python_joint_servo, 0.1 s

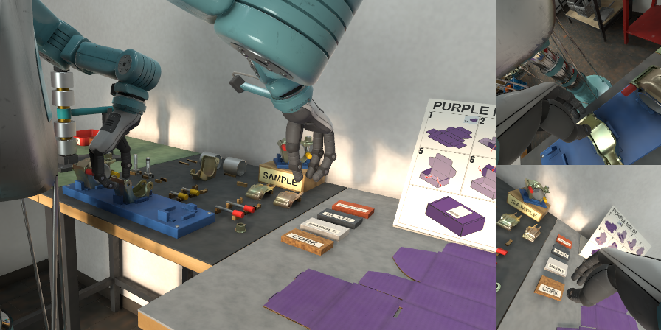R joints 60 42 -77 103 31 -69 67, 518 -179 145, 0 1 -100, 100 0 0, 17, tips 15 31 124, 21 63 125, 4 63 125. L joints 55 36 -85 111 73 -84 -84, 294 137 78, 27 14 -95, 88 36 30, 22, tips 15 -28 124, 23 -65 126, 6 -65 125. Torso joints 400. Base. Camera 30 -683 335, 57 78 -25, 82 -57 6
right.servo_j([1.053, 0.727, -1.336, 1.798, 0.537, -1.202, 1.168])
right.gripper.move(0.017)
right.move_thumb(0.015, 0.031, 0.124)
right.move_index(0.021, 0.063, 0.125)
right.move_middle(0.004, 0.063, 0.125)
left.servo_j([0.952, 0.629, -1.476, 1.945, 1.282, -1.462, -1.463])
left.gripper.move(0.022)
left.move_thumb(0.015, -0.028, 0.124)
left.move_index(0.023, -0.065, 0.126)
left.move_middle(0.006, -0.065, 0.125)
torso.move(0.400)
base.move(0.000, 0.000, 0.000)

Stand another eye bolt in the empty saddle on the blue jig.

left.servo_j([0.970, 0.658, -1.417, 2.005, 1.332, -1.474, -1.341])
